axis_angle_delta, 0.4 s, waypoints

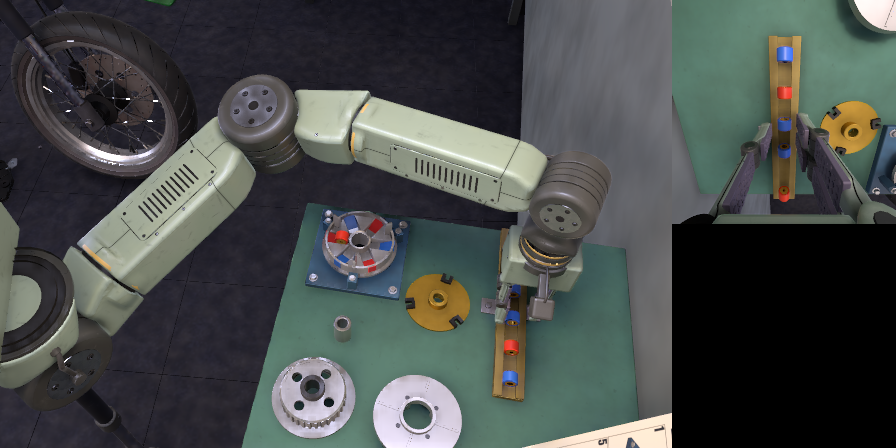R 813 -1 914, 0 0 -100, -94 35 0, 30. Base. Camera 509 -369 1694, 9 57 -82, 99 -17 -1

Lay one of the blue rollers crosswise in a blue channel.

position: -0.1 0.2 -1.9; gripper: 1.5
base: 0.0 0.0 0.0
